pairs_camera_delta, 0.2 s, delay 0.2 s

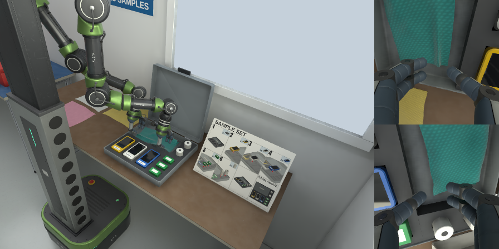R -120 105 1393, 4 68 74, 55 -63 55, 30, tips 0 -24 145, 12 23 147, -12 23 147. L -289 26 1476, 4 68 73, -55 62 -55, 30, tips 0 24 146, 12 -23 147, -12 -23 147. Base. Camera 982, 9 -80 -59

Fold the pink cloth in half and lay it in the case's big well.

R: position x=-50 y=-44 z=+3 rotation rx=+2.4 ry=+1.1 rz=-1.1 grip=+11 thumb thumb_x=+0 thumb_y=-5 thumb_z=+0 index index_x=+0 index_y=+6 index_z=+0 middle middle_x=+0 middle_y=+5 middle_z=+0 | L: position x=-51 y=-45 z=+4 rotation rx=+2.4 ry=+1.1 rz=-1.2 grip=+11 thumb thumb_x=+0 thumb_y=+5 thumb_z=+0 index index_x=+0 index_y=-5 index_z=+0 middle middle_x=+0 middle_y=-5 middle_z=+0 | base forward=+0 left=+0 turn_left=+0.0
